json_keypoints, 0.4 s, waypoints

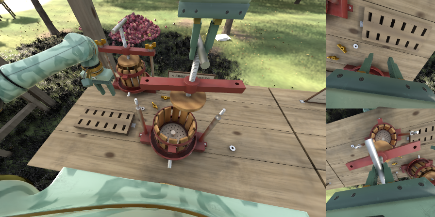R 411 -33 1230, 0 -1 -100, -1 100 -1, 18. L 472 331 979, 0 -1 -100, -1 100 -1, 42. Base. Head 9 54. Camera 138 11 1367, 58 9 -81, 15 -99 0
{"right": {"points": [411.2, -31.5, 1349.6, 410.7, -51.4, 1229.7, 410.5, -13.7, 1229.4]}, "left": {"points": [471.4, 332.2, 1098.9, 471.4, 361.8, 978.6, 472.3, 300.0, 979.2]}, "base": [0.0, 0.0, 0.000], "head": [0.152, 0.941]}

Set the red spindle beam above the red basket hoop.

{"right": {"points": [390.8, -2.8, 1343.1, 390.3, -12.8, 1223.1, 389.8, 7.2, 1223.1]}, "left": {"points": [470.8, 332.0, 1099.6, 470.9, 361.5, 979.3, 471.8, 299.8, 980.0]}, "head": [0.149, 0.942]}
